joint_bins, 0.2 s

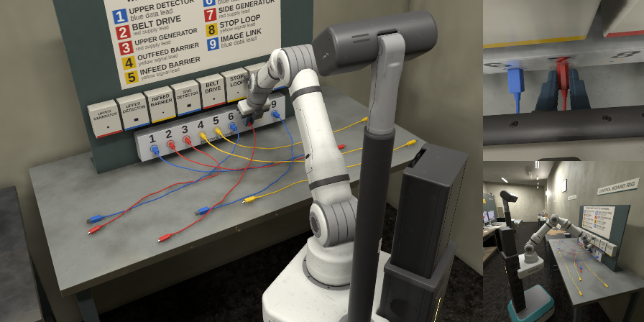R joints 38 36 89 13 26 -21, 623 -413 73, 44 -23 -87, -45 -89 0, 13. Torso joints 428. Base. Camera -336 871 936, 52 -66 -54, -81 -59 -6

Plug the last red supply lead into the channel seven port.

128 128 128 128 128 128 55 128 128 128 128
